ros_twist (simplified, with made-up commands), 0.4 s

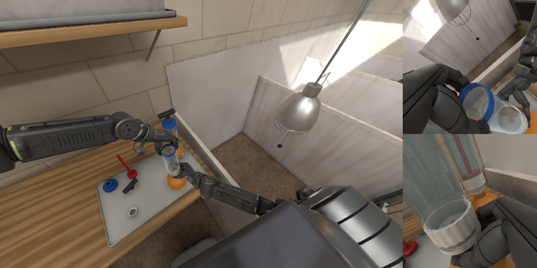R 479 -48 944, 40 81 -44, 90 -44 1, 34, tips 13 10 104, 19 57 105, 3 57 105, -10 61 102, -23 61 91. L 479 -44 1127, 0 1 -100, -15 99 0, 51, tips 13 -7 105, 18 -71 105, 4 -70 105, -11 -63 102, -23 -65 92. Base. Camera 125 -33 1570, 62 -28 -73, -41 -91 0

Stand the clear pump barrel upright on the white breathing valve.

right_twist: {linear: {x: 0.000, y: 0.000, z: 0.000}, angular: {x: 0.00, y: 0.00, z: 0.00}}
right_gripper: {position: 0.019}
right_thumb: {thumb_x: 0.000, thumb_y: 0.000, thumb_z: 0.000}
right_index: {index_x: 0.000, index_y: 0.000, index_z: 0.000}
right_middle: {middle_x: 0.000, middle_y: 0.000, middle_z: 0.000}
right_ring: {ring_x: 0.000, ring_y: 0.000, ring_z: 0.000}
right_little: {little_x: 0.000, little_y: 0.000, little_z: 0.000}
left_twist: {linear: {x: 0.000, y: -0.004, z: -0.002}, angular: {x: -0.01, y: 0.01, z: -1.88}}
left_gripper: {position: 0.036}
left_thumb: {thumb_x: 0.000, thumb_y: 0.000, thumb_z: 0.000}
left_index: {index_x: 0.000, index_y: 0.000, index_z: 0.000}
left_middle: {middle_x: 0.000, middle_y: 0.000, middle_z: 0.000}
left_ring: {ring_x: 0.000, ring_y: 0.000, ring_z: 0.000}
left_little: {little_x: 0.000, little_y: 0.000, little_z: 0.000}
cmd_vel: {linear: {x: 0.000, y: 0.000}, angular: {z: 0.000}}
